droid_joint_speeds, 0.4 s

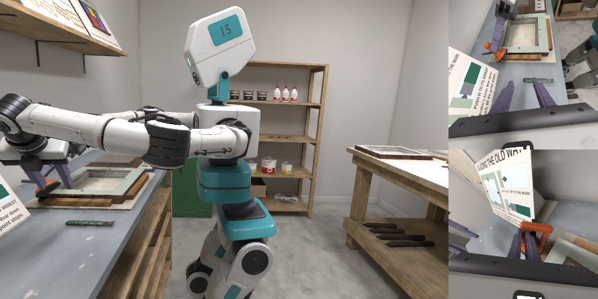R joints 91 19 -91 76 -88 36 45, 644 94 129, 44 68 -59, 37 -73 -57, 10. L joints 101 57 -93 73 -49 84 -69, 534 258 156, 4 -64 -77, -100 -6 0, 52. Torso joints 332. Base. Camera 208 997 412, -17 -96 -21, -99 16 4

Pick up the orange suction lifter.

[-0.03, 0.23, -0.13, 0.16, -0.26, -0.36, -0.45, 1.00, 0.17, -0.30, -0.22, 0.30, -0.24, -0.77, 1.04, 0.59, -0.005, 0.000, 0.000, 0.000]
